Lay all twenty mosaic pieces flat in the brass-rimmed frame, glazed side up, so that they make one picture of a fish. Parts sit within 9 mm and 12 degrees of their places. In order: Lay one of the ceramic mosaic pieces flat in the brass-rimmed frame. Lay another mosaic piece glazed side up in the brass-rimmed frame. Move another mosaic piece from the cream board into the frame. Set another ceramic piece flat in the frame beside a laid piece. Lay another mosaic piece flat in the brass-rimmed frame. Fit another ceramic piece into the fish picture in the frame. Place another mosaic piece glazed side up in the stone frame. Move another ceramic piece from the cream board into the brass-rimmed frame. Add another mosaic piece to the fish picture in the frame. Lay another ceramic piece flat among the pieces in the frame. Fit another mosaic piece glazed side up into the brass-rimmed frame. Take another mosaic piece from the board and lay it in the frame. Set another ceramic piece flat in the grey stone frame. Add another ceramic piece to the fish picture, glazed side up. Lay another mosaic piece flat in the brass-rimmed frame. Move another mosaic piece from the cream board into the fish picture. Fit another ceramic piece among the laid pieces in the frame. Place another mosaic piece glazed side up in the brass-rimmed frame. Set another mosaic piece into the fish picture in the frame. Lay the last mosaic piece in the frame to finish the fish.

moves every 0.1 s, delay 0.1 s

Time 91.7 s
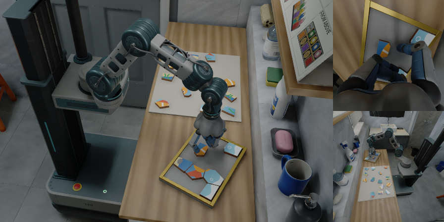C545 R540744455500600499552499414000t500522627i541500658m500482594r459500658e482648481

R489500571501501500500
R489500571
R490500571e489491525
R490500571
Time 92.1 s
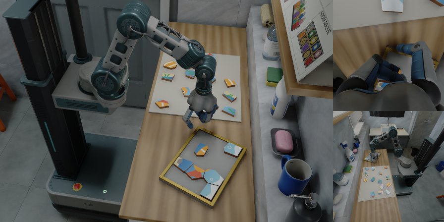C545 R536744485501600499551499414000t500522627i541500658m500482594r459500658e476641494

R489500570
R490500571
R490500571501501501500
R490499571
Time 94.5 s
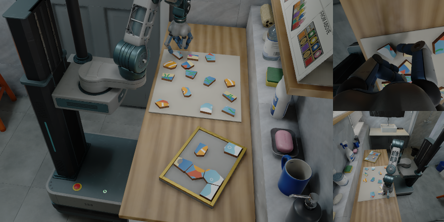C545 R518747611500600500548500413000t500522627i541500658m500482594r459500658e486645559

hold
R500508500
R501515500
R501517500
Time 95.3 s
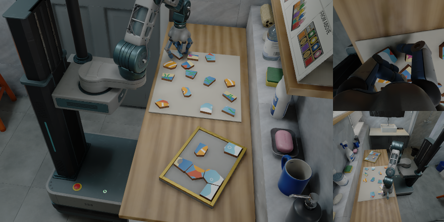C545 R519755611500600499549500413000t500522627i541500658m500482594r459500658e488647562

hold
R500500500
Ri492500500r508500500
Ri494500502r506500502
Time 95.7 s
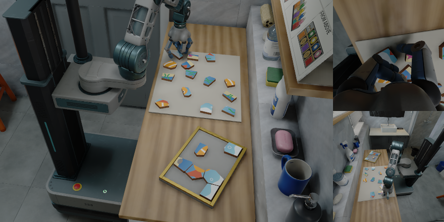C545 R519755611500600500549500413000t500522627i541500658m500482594r459500658e488647562

Ri494500501r506500501
Ri493500501r507500501
Ri491500499r508500499
Ri491500499r509500499
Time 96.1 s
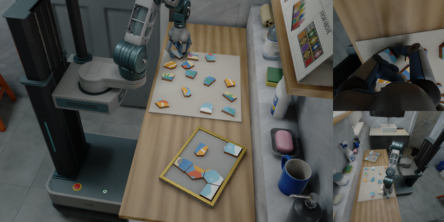C545 R519755611500600500549500413000t500522627i532500659m500482594r468500659e488647562

Ri491500498r509500498
Ri494500499r506500499
Ri494500499r506500499
Ri491500498r509500498
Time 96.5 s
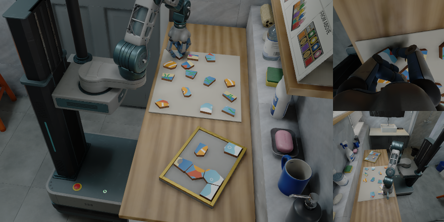C545 R519755611500600500549500413000t500522627i526500658m500482594r474500658e488647562

Ri489500497r510500497
Ri488500496r512500496
Ri487500495r513500495
R500500500
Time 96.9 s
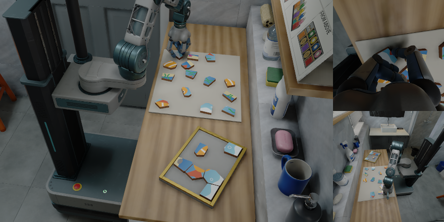C545 R519754611500600500549500413000t500522627i525500659m500482594r475500659e488647562

R500496500
R500491500
R500486500
R500483498500499500500
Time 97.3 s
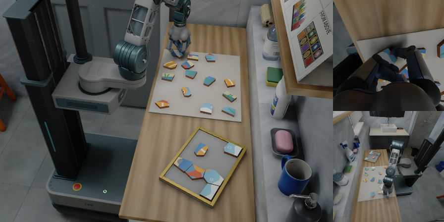C545 R519752611500600500549500413000t500522627i525500659m500482594r475500659e487646561

R502483490500497500500
R504485480500494500500
R508489465500489500500
R511492451500485501500
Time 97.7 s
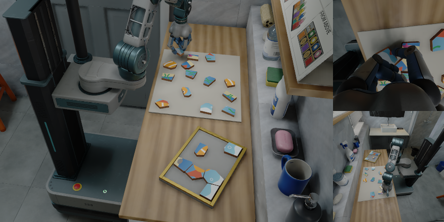C545 R520745605500600500554500416000t500522627i525500659m500482594r475500659e486643555

R513496440499482501500
R514499434499480501500
R514500433499479501500
R514499432499479501500
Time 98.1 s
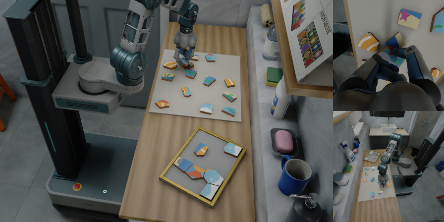C545 R525744580499600499575500433000t500522627i525500659m500482594r475500659e483640539

R514500432498479500500
R514500432498479500500
R514500433498479501500e494501467
R514500433498479501500
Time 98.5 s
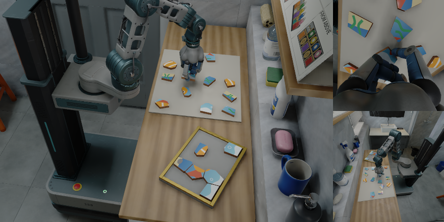C545 R531744551499600498591500459000t500522627i525500659m500482594r475500659e480638524

R514500432499479500500
R515500433499479500500
R514500433498479500500
R514500433498479500500
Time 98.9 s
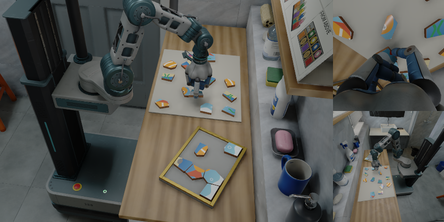C545 R536744523499600496599500488000t500522627i525500659m500482594r475500659e478639512

R514499433498479499500
R514500432499478500500
R514500432499478500500
R514500433498479499500
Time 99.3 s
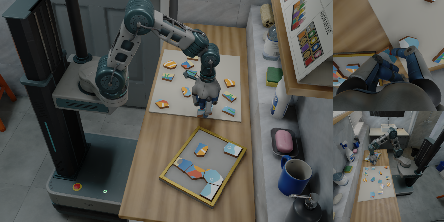C545 R542744494501600495598500519000t500522627i525500659m500482594r475500659e479641501

R515499433498479499500
R515499433498479499500
R514501433499479499500
R514502434499479498500
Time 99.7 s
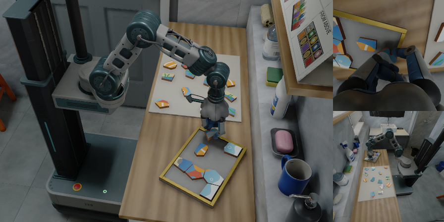C545 R548744465503600494588500547000t500522627i525500659m500482594r475500659e484646490

R513503437498480499500
R512504443498482499500e510524471
R510505455499485499500
R508505466499489499500
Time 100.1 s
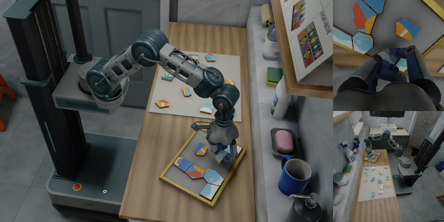C545 R553746440506600494572500569000t500522627i525500659m500482594r475500659e489655477

R506503479499493499500
R504502488499496499500
R501500494
hold
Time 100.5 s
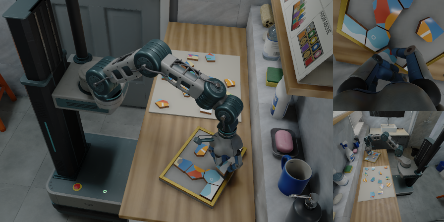C545 R555747431507600495565500576000t500522627i525500659m500482594r475500659e491661471

hold
R500500501
hold
hold
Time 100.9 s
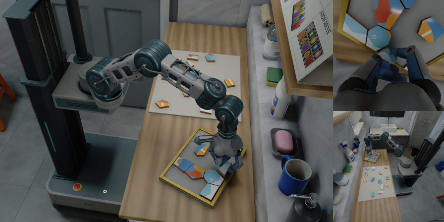C545 R555747431507600494565500576000t500522627i525500659m500482594r475500659e491661471

R500500500
hold
hold
R500502501
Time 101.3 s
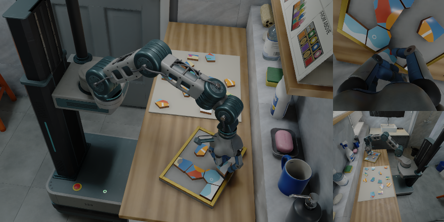C545 R555747431507600494565500576000t500522627i525500659m500482594r475500659e491661471

R501505501
R501507501
R500507500
R499507500
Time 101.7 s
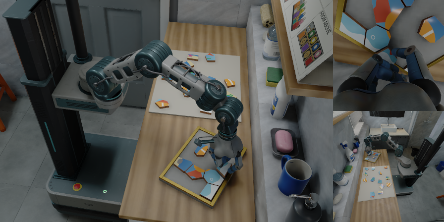C545 R555749431507600494565500576000t500522627i525500659m500482594r475500659e492661471

R500506500
hold
hold
hold
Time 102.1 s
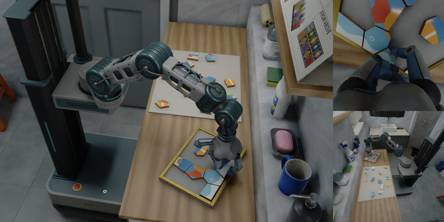C545 R555751431507600494565500576000t500522627i525500659m500482594r475500659e492662470

hold
Ri507500500r493500500
Ri506500499r494500499
Ri506500499r494500499
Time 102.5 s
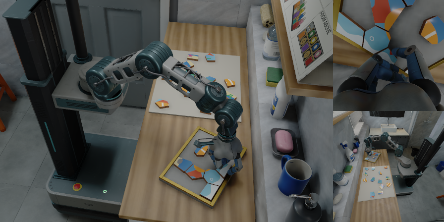C545 R555751431507600494565500576000t500522627i527500659m500482594r473500659e492662470

Ri506500499r494500499
Ri507500499r493500499
Ri507500500r492500500
Ri508500500r493500500
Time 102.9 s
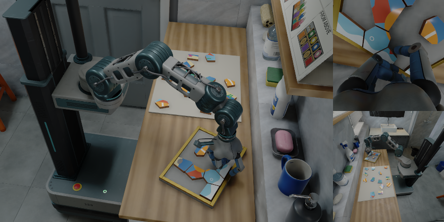C545 R555751431507600494565500576000t500522627i535500658m500482594r465500658e492662470

Ri505500500
hold
hold
R500497500
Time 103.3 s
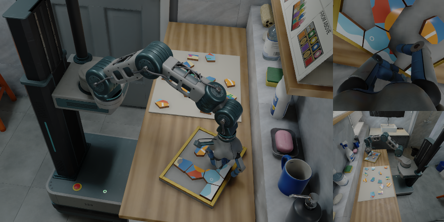C545 R555751431507600494565500576000t500522627i540500658m500482594r459500658e492662470

R500494500
R500491500
R498489502
R494489508500501500500
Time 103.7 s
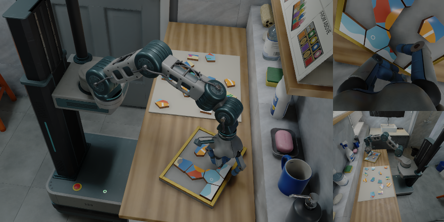C545 R555748431507600494565500576000t500522627i541500658m500482594r459500658e492661471

R489490516500502500500
R481492528501503501500
R474494539501504501500
R468497548501505501500
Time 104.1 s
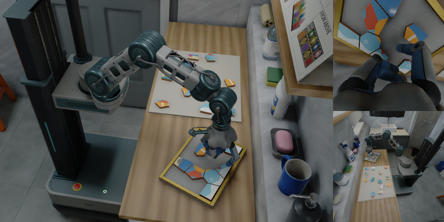C545 R549745440507600494568500574000t500522627i541500658m500482594r459500658e487655474

R464499553502506502500
R463500555502506502500
R463500555502506502500
R463500556502506502500
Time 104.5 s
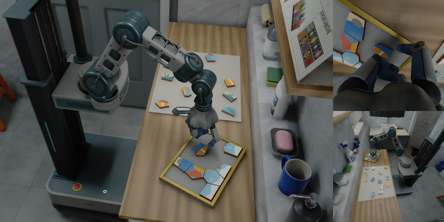C545 R534744462505600495574500568000t500522627i541500658m500482594r459500658e474644485

R463500556502506502500
R463500556502506502500
R463500556502506502500
R463500556503506502500
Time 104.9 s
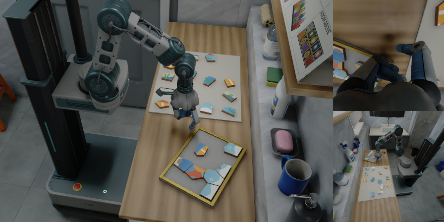C545 R519744486504600496579500561000t500522627i541500658m500482594r459500658e461637494

R464501555503506502500e474496506
R466503552502505502500e479499501
R469505547502505502500e486500500
R475506539502504502500e492501500
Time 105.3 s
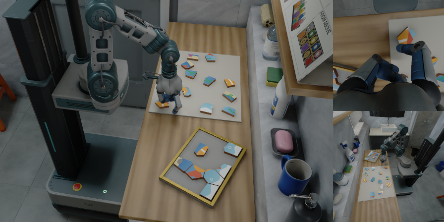C545 R504745508502600498584500554000t500522627i541500658m500482594r459500658e449635497

R481506530502503502500e496502502
R488504519502502501500
R493502511
R498502506
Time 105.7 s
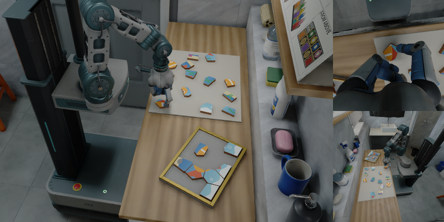C545 R497747519501600499586500550000t500522627i541500658m500482594r459500658e446635498

hold
hold
hold
hold
